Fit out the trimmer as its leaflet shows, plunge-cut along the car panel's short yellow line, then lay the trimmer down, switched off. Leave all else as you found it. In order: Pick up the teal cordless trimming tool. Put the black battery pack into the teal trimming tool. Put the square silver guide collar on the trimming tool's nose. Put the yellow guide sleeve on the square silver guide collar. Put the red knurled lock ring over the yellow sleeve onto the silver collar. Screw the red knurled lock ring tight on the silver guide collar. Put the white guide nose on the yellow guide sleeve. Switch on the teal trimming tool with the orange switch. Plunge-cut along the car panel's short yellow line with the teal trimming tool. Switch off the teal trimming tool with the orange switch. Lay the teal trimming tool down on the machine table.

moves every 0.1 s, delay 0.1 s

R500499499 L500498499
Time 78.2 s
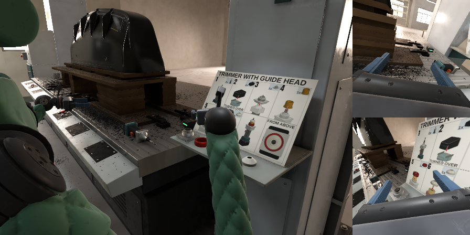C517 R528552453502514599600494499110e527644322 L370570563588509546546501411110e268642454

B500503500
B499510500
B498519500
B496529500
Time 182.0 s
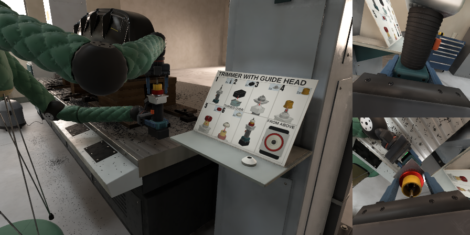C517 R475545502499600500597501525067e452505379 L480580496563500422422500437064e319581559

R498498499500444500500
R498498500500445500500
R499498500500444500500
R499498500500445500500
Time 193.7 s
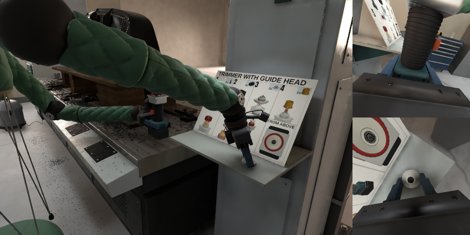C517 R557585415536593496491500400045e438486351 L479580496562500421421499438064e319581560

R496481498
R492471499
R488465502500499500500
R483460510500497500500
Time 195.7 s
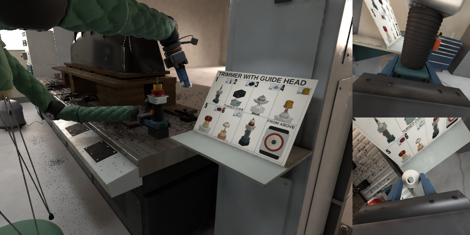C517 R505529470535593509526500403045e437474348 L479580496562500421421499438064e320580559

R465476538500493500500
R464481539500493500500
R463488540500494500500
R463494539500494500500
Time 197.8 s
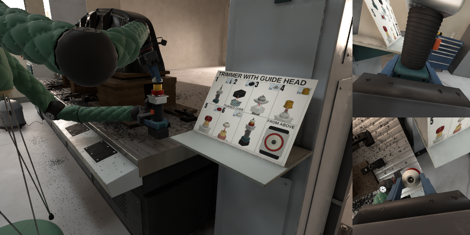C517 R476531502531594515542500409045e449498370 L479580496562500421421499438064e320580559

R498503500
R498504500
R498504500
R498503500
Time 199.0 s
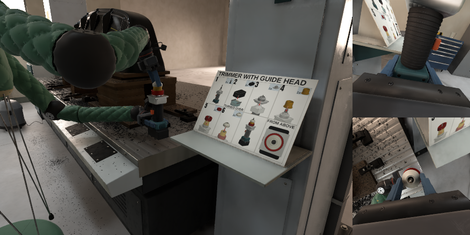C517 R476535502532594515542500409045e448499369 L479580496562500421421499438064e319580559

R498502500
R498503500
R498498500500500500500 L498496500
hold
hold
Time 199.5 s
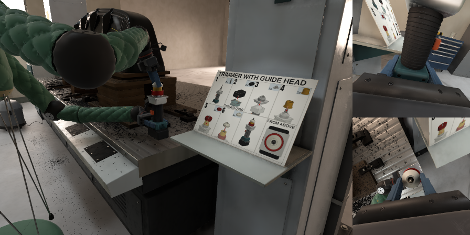C517 R476536502532594515542500409045e448499369 L479580496562500421421499438064e319581559

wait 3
R498497500
R498495500
hold
hold
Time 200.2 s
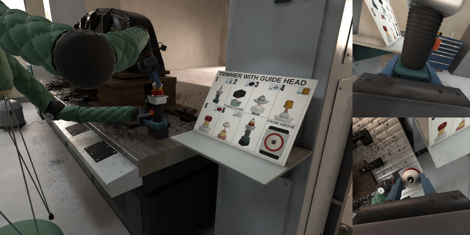C517 R476536502532594515542500409045e448499369 L479580496562500421421499438064e319581559

hold
hold
hold
R498498500
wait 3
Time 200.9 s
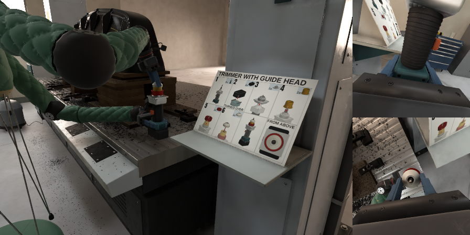C517 R476536502532594515542500409045e448499369 L479580496562500421421499438064e319581559

R498498500
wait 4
R498498500500500500522
hold
hold
hold
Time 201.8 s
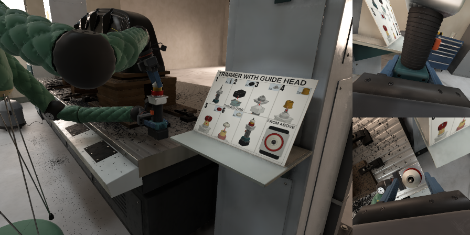C517 R476536502532594515542500409067e448499369 L479581496562500421421499438064e319581559

R496495499
R493490498
R488485495
R483482493
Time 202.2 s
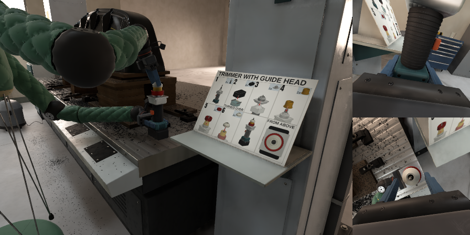C517 R474534501532594515542500409067e448499369 L479581496562500421421499438064e319581559

R479476492 L495494502
R477470492 L490491506499500501500
R478464496500499501500 L482488512498499503500
R484459502501499502500 L473485517498498505500
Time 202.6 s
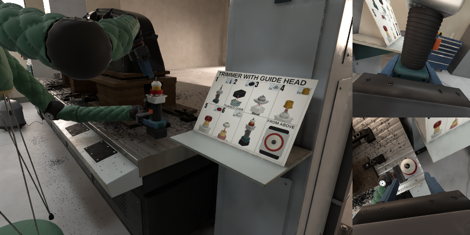C517 R466523497532594515543500410067e447494366 L476579498562501422422497438064e318581561

R490456508502499502500 L466482523497498505500
R491455512502499503500 L460479527496499506500
R489458517502499503469 L457478529496499507500
R486462523502499503500 L456477530497498507500
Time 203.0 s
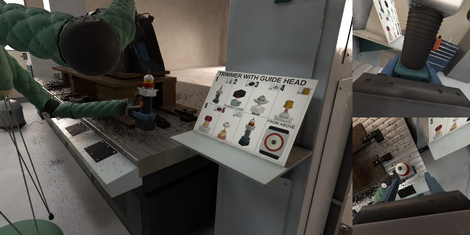C517 R462505501528594518544505410067e451493372 L461573508564503423424486436064e305583575

R482469529502499503500 L455477530497498507500
R479476534502499503500 L455477530496498508500
R478482538502499504500e517503546 L456476530496498508500e466491533
R477484539503499504500e516485538 L457475529497498508500e466489531
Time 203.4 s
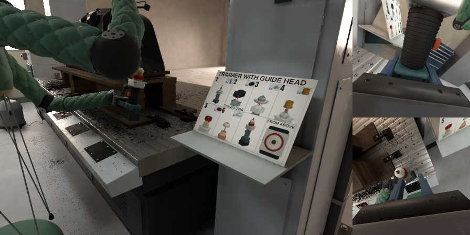C517 R454493514523595522545510411036e458498390 L442565521566507426429473434064e288579594

R477484537503499503500e515474531 L458474529496498508500e468485533
R476484538503498503500e514469530 L459472531496498508500e469481534
R477485538503498503500e512476534 L461471532496498508500e470479533
R477485539503499503500e510490542 L463468532496497509500
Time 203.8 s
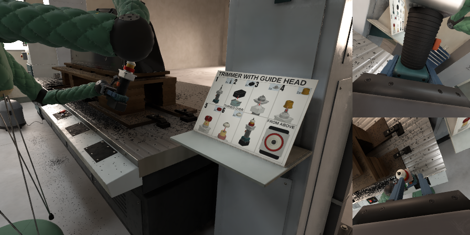C517 R444487533517595526546516413036e466485409 L423553536568513427437458434064e267570613

R477485540503499504500e509500546 L464467533496497510500
R476485540503498504500e507493545 L466465534496498510500
R476484538503498503500e506485539 L468464533496498509500
R476482536503499503500e504489541 L468462533496497509500
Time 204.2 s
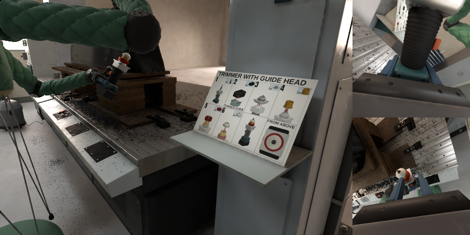C517 R435482549512595530547521414036e469483424 L410542548568518429447445435064e257561624

R475482535503499503500e502497545 L467463532496497510500
R474482536503499503500e501498545 L467463533496497510500
R475481536503499503500 L469463534496497509500
R474481536503499503500 L468463534495497509500
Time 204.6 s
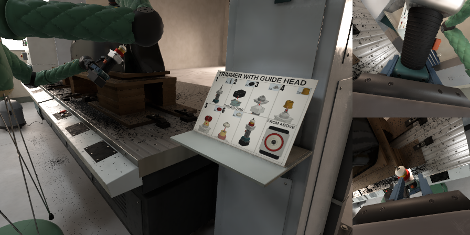C517 R425475564507594534547526416036e470478442 L396528561568525431461432438064e244547636

R474480534503499503500 L468463534495497510500
R473480533503499503500 L469462533496497510500
R473478532503498503500 L469461533496497510500
R473477531503499503500 L470461533496497509500
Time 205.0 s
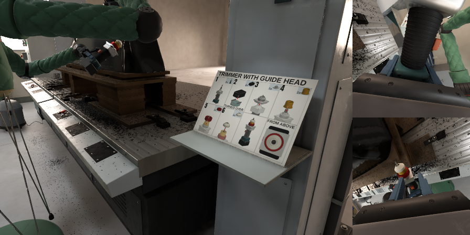C517 R414467580502593537547532418036e468475461 L382514576566531431476422442064e230532643

R473477530503499503500 L471460534496496510500
R473477529502499503500 L472459533496496510500
R473477527502499503500 L473459532496497510500
R472476527503499502500 L473458533496497510500
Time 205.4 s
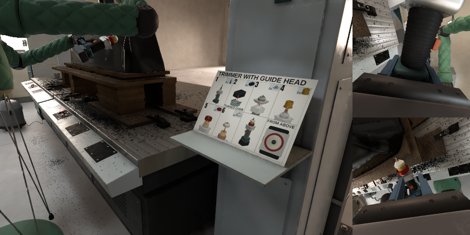C517 R403457593498592539547536419036e464470478 L369499590563537432494415448064e217516647

R473474527503499502500 L474457534496496510500
R473475526503499503500 L474457533496496510500
R471474526503499503500 L475455533496497510500
R471474526502499503500 L475455533496497510500
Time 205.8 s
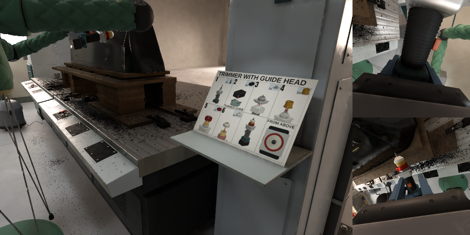C517 R391447606494590543547541421036e458463493 L358483603559543432513412455064e207502649

R472475527502499502500 L476455533495496510500
R473475526503499502500 L477456533496496510500
R473475526503499503500 L477454533496496511500
R473474526503499503500 L477453532496497511500
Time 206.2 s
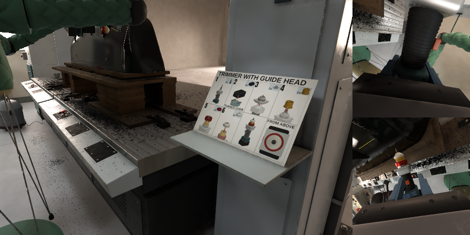C517 R378437618490589545547544423036e450456507 L347466617554548431532412464064e202491649

R472475526503499502500 L477454531496497510500
R471474526503499502500 L476454532496497510500
R471475526502499503500 L476454533496496510500e508485505
R472475526502499503500 L477455532496496510500e509487505
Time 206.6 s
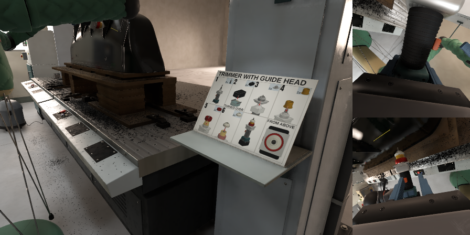C517 R366427631486587547546548425036e440448520 L337450631548552430550418473064e202483651

R472475527503499503500 L484462530497497508500e514491506
R473478527503499502500 L496476526498499505500
R476486525502499502500e471495527 L505488520499500502500
R481497522502500502500e476502523 L509495514
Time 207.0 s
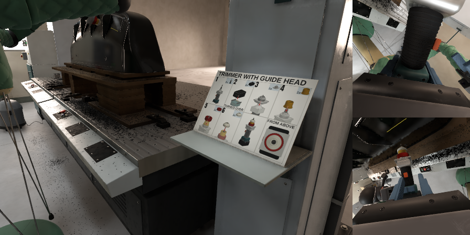C517 R354418643482585549545552427036e429441531 L331438643544554428562424480064e206478653

R486506519e482507518 L508497508
R490510514e486509515 L503496503
R493511508
R494508504
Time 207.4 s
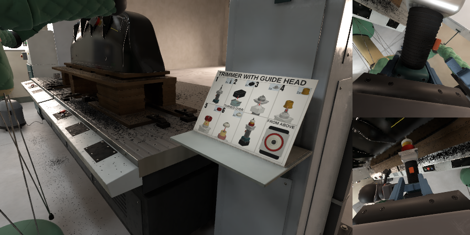C517 R349422652480584550544553428036e423441537 L334439647544554428562424480064e210479654

R497505501
L500495499
L501495499502500498500
hold
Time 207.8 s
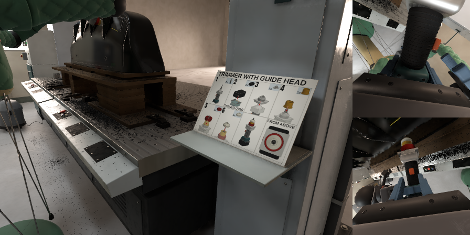C517 R348424653481584550544553428036e422443538 L334439646544554428562424480064e210479654

L499495499
hold
hold
R500498496 L500495497
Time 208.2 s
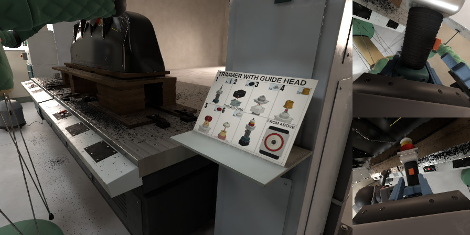C517 R348424654481584550544553428036e422443538 L334439646544554428561423480064e210479654

R501498495 L501495496
hold
R500498497
hold
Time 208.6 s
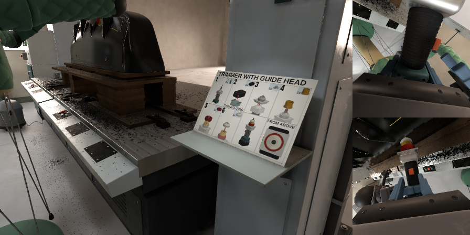C517 R348424653481584551544553428036e422443538 L334439646544554428561423480064e210479654

hold
R498505501
R497511504
R496515506501500501500 L500496498
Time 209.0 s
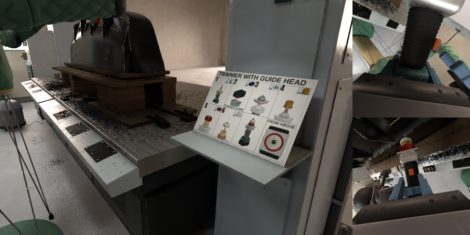C517 R348426654481584550544553428036e422444538 L334439646544554428561423480064e210479654

R496515507
R496514506
R497510505
R498505502
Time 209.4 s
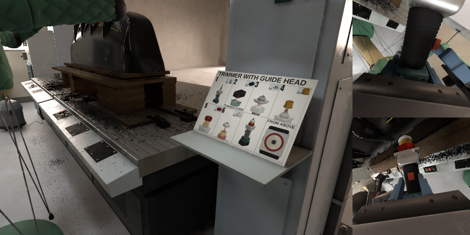C517 R346433658480584551544554428036e421448539 L334439646544554428561423480064e210479654

hold
R499498497
R499498497500500500476
hold
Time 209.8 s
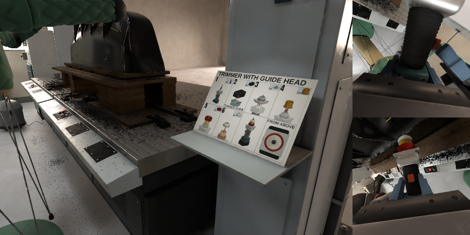C517 R346434658480584551544554428036e421449540 L334439646544554428561423480064e210479654

hold
hold
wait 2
R500497497500499500496
R501498499
